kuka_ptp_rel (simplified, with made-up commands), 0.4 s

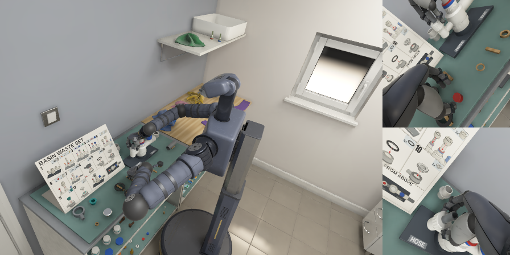R joints 66 13 -84 97 30 -93 87, 535 22 131, 0 0 -100, 99 -13 0, 26, tips 6 27 123, 25 69 126, 6 66 124, -10 43 56, -22 42 51. L joints 60 67 -97 131 26 -47 56, 397 188 74, 0 0 -100, -87 50 0, 39, tips 15 -20 124, 24 -74 125, 6 -74 126, -10 -40 66, -21 -39 59. Torso joints 725. Base. Camera -97 983 1131, 23 -79 -57, -92 -38 14

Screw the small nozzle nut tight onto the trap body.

R: PTP_REL {A1 -0.19, A2 -0.42, A3 0.19, A4 -0.53, A5 -0.21, A6 -0.65, A7 0.99}
R: GRIP(9.6)
R: SET_thumb({thumb_x 2.8, thumb_y 0.5, thumb_z -0.4})
R: SET_index({index_x -0.5, index_y -1.2, index_z -0.8})
R: SET_middle({middle_x 0.4, middle_y 0.7, middle_z 1.1})
L: PTP_REL {A1 0.02, A2 0.06, A3 -0.02, A4 -0.16, A5 0.13, A6 0.24, A7 -0.12}
L: GRIP(39.0)
SET_base({forward 0.0, left 0.0, turn_left -0.05})
